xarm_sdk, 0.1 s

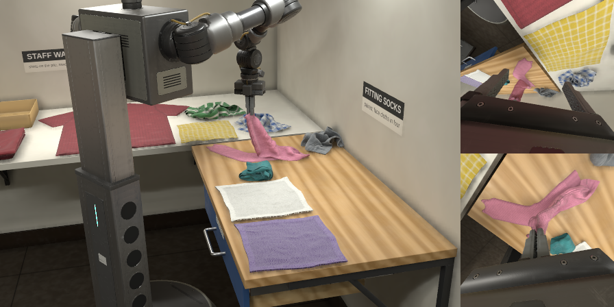R 481 -103 987, 0 0 -100, 43 -90 0, 3. L 441 298 1005, 16 -55 -82, 96 27 0, 109. Base. Camera -990 -1459 1608, 66 66 -37, 70 -72 -3
right.set_servo_cartesian([480.5, -103.0, 986.6, 179.9, 0.1, 25.7])
right.set_gripper_position(23)
left.set_servo_cartesian([441.4, 298.1, 1004.7, 179.9, 34.9, 105.9])
left.set_gripper_position(846)
base.move(0.0, 0.0, 0.0)

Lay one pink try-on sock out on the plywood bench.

right.set_servo_cartesian([465.5, -95.7, 985.5, 179.9, 0.2, 25.2])
right.set_gripper_position(1)
left.set_servo_cartesian([441.3, 298.0, 1004.8, 179.9, 34.9, 105.9])
